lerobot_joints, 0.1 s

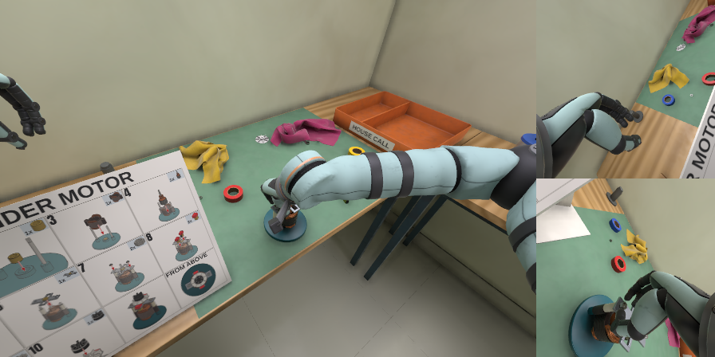R joints 90 53 -78 117 74 -83 81, 509 -70 93, 9 -18 -98, 85 52 -1, 10, tips 14 24 91, 14 55 92, 6 37 63. L joints 126 97 -88 116 118 -93 82, 483 307 327, 0 0 -100, -99 -12 0, 23, tips 13 -22 104, 20 -57 105, 5 -57 106. Torso joints 202. Base. Camera 175 -8 507, 72 -8 -69, -10 -99 2
{"right_j1.pos": 89.7, "right_j2.pos": 52.8, "right_j3.pos": -78.0, "right_j4.pos": 117.1, "right_j5.pos": 74.2, "right_j6.pos": -82.8, "right_j7.pos": 80.8, "right_grip.pos": 12, "right_thumb_x.pos": 14.1, "right_thumb_y.pos": 23.6, "right_thumb_z.pos": 90.7, "right_index_x.pos": 14.4, "right_index_y.pos": 55.5, "right_index_z.pos": 91.8, "right_middle_x.pos": 5.5, "right_middle_y.pos": 37.0, "right_middle_z.pos": 62.5, "left_j1.pos": 126.1, "left_j2.pos": 96.6, "left_j3.pos": -88.2, "left_j4.pos": 116.2, "left_j5.pos": 118.1, "left_j6.pos": -93.4, "left_j7.pos": 82.2, "left_grip.pos": 28, "left_thumb_x.pos": 12.8, "left_thumb_y.pos": -21.7, "left_thumb_z.pos": 104.1, "left_index_x.pos": 20.1, "left_index_y.pos": -57.0, "left_index_z.pos": 105.1, "left_middle_x.pos": 4.9, "left_middle_y.pos": -57.0, "left_middle_z.pos": 105.6, "t1.pos": 201.7, "forward.pos": 0.0, "left.pos": 0.0, "turn_left.pos": 0.0}

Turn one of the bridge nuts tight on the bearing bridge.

{"right_j1.pos": 85.8, "right_j2.pos": 57.8, "right_j3.pos": -74.8, "right_j4.pos": 114.6, "right_j5.pos": 78.8, "right_j6.pos": -62.0, "right_j7.pos": 41.4, "right_grip.pos": 13, "right_thumb_x.pos": 14.1, "right_thumb_y.pos": 23.5, "right_thumb_z.pos": 90.7, "right_index_x.pos": 14.0, "right_index_y.pos": 55.5, "right_index_z.pos": 91.7, "right_middle_x.pos": 5.5, "right_middle_y.pos": 36.3, "right_middle_z.pos": 63.2, "left_j1.pos": 126.1, "left_j2.pos": 96.5, "left_j3.pos": -88.2, "left_j4.pos": 116.2, "left_j5.pos": 118.0, "left_j6.pos": -93.4, "left_j7.pos": 82.2, "left_grip.pos": 28, "left_thumb_x.pos": 12.8, "left_thumb_y.pos": -21.7, "left_thumb_z.pos": 104.1, "left_index_x.pos": 20.0, "left_index_y.pos": -56.9, "left_index_z.pos": 105.0, "left_middle_x.pos": 4.9, "left_middle_y.pos": -57.1, "left_middle_z.pos": 105.5, "t1.pos": 201.7, "forward.pos": 0.0, "left.pos": 0.1, "turn_left.pos": 0.0}
